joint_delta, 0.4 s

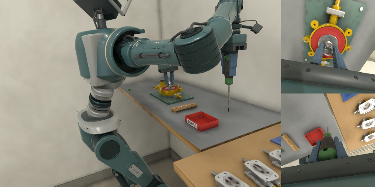R joints 109 90 -87 118 -79 111 -131, 319 -418 229, -2 -1 -100, -32 -95 2, 32. L joints 88 30 -94 108 87 -85 -19, 414 79 87, 0 -1 -100, -99 11 -1, 25. Torso joints 402. Base. Camera -234 -866 380, 41 87 -29, 88 -45 -11

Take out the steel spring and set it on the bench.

R500500500500500500500468 L510501509502512489500497 B500500500
